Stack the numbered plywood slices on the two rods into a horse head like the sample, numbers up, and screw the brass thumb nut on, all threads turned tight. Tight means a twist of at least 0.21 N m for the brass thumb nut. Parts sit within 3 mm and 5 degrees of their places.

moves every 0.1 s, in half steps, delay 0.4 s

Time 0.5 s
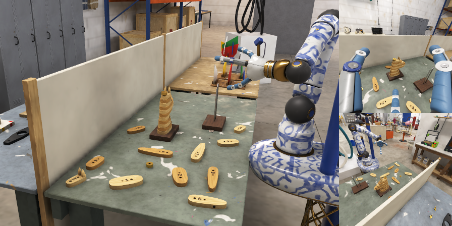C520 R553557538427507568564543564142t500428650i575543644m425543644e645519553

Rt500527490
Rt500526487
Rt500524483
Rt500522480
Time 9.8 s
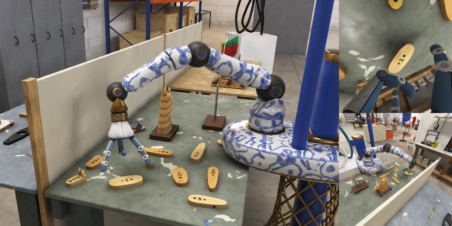C520 R459640501510595471532469410119t500527599i576544644m424544644e524550544

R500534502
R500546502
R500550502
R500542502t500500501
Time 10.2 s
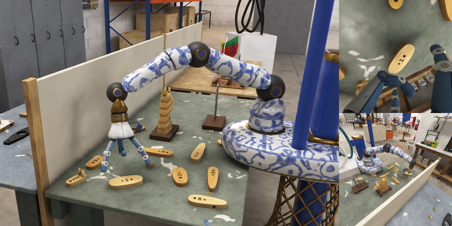C520 R459640501510595471532469410119t500527597i576544644m424544644e524550544

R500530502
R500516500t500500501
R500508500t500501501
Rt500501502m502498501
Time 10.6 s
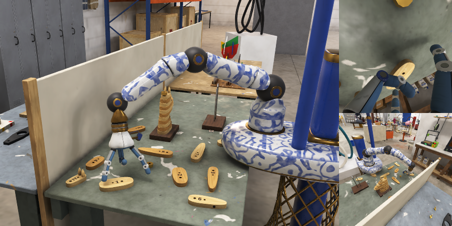C520 R459651502510595471532469410119t500527597i576544644m424544644e522555544

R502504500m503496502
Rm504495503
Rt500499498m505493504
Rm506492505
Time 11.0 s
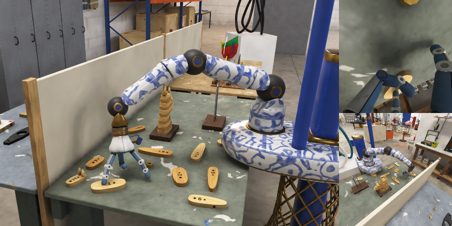C520 R459653502510595471532469410120t500527598i576544644m423546643e521557544

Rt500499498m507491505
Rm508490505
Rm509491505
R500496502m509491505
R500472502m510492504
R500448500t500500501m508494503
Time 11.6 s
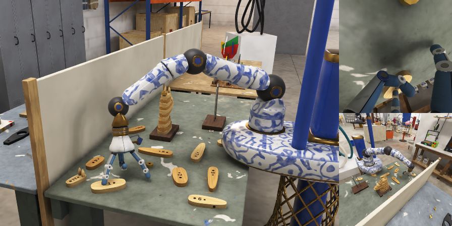C520 R459653502509595470532469411120t500527598i576544644m423544644e521556545

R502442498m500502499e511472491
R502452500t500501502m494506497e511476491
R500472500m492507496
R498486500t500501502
